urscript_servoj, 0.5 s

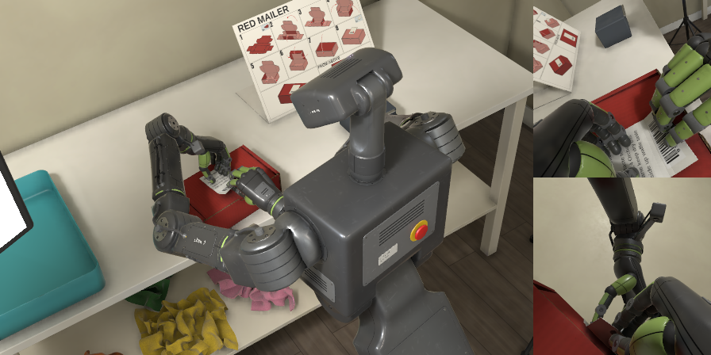R joints 56 19 -109 108 -49 -95 94, 473 10 102, 88 0 -48, 47 20 86, 0, tips 15 40 124, 21 52 125, 4 50 124, -12 51 121, -27 50 110. L joints 62 9 -46 58 77 -87 -47, 539 10 95, -17 1 -99, -8 100 3, 23, tips 15 -28 124, 21 -66 125, 4 -65 124, -12 -66 121, -27 -69 109. Torso joints 416. Base. Camera -654 700 1391, 59 -41 -69, -64 -76 -9
servoj([0.9731, 0.3302, -1.9028, 1.8889, -0.8485, -1.6637, 1.6398]) # right
rq_move(255) # right
set_thumb([0.015, 0.040, 0.124]) # right
set_index([0.021, 0.052, 0.125]) # right
set_middle([0.004, 0.050, 0.124]) # right
set_ring([-0.012, 0.051, 0.121]) # right
set_little([-0.027, 0.050, 0.110]) # right
servoj([1.0746, 0.1542, -0.7952, 1.0137, 1.3471, -1.5207, -0.8158]) # left
rq_move(195) # left
set_thumb([0.015, -0.028, 0.124]) # left
set_index([0.021, -0.066, 0.125]) # left
set_middle([0.004, -0.065, 0.124]) # left
set_ring([-0.012, -0.066, 0.121]) # left
set_little([-0.027, -0.069, 0.109]) # left
set_torso([0.416])
set_base([0.000, 0.000, 0.0000])

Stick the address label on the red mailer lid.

servoj([0.9740, 0.3308, -1.9012, 1.8872, -0.8452, -1.6599, 1.6402]) # right
set_thumb([0.014, 0.047, 0.122]) # right
set_index([0.021, 0.046, 0.123]) # right
set_middle([0.004, 0.048, 0.123]) # right
servoj([1.0667, 0.1524, -0.7983, 1.0055, 1.3424, -1.5153, -0.8232]) # left
rq_move(192) # left
set_index([0.021, -0.067, 0.125]) # left
set_middle([0.004, -0.067, 0.125]) # left
set_ring([-0.012, -0.068, 0.122]) # left
set_little([-0.027, -0.070, 0.109]) # left
set_base([0.000, 0.000, -0.0004])
